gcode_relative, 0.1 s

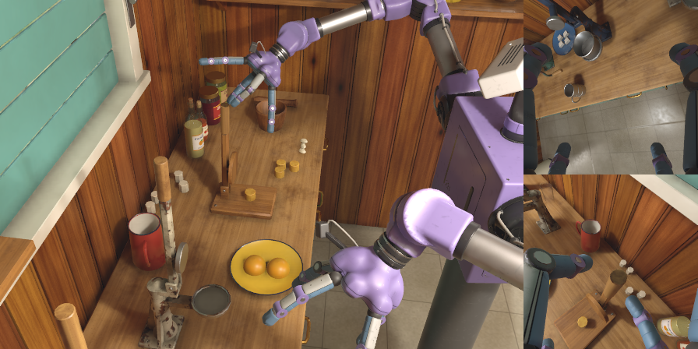R 671 -407 405, 69 44 -58, 20 -88 -43, 72, tips 0 -47 179, 145 0 158, 0 45 178, -145 0 158. L 474 417 435, 55 20 -81, 29 -96 -4, 195, tips 0 110 179, 110 0 179, 0 -110 179, -110 0 179. Camera 572 957 1210, 1 -78 -62, -100 -1 0

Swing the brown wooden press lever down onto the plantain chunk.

T1 G91 G1 X6.9 Y1.1 Z-7.4 A-1.1 B0.9 C-0.8 S76.4
